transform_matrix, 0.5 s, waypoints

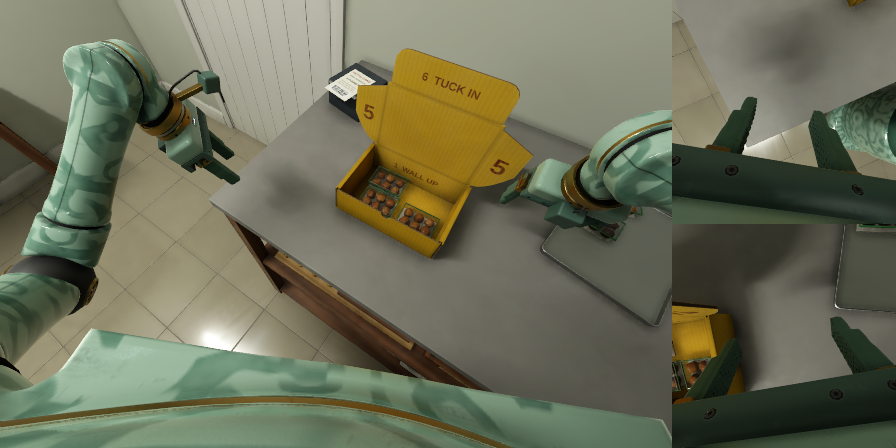R 456 -296 131, 34 -11 -93, -35 -94 -1, 92. L 480 262 127, 18 -33 -93, -88 -47 -1, 55. Base. Head 8 61. Camera 156 9 535, 48 7 -87, 14 -99 0
right matrix: 0.874 -0.351 0.337 0.456 -0.332 -0.936 -0.114 -0.296 0.355 -0.013 -0.935 0.131; gripper: 0.092
left matrix: 0.431 -0.884 0.181 0.480 -0.819 -0.468 -0.332 0.262 0.378 -0.005 -0.926 0.127; gripper: 0.055
base: 0.000 0.000 0.000
head: 0.141 1.061

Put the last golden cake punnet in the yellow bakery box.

right matrix: 0.852 -0.295 0.433 0.532 -0.267 -0.956 -0.126 -0.476 0.451 -0.008 -0.893 0.124
left matrix: 0.432 -0.884 0.181 0.481 -0.820 -0.468 -0.330 0.262 0.377 -0.005 -0.926 0.126
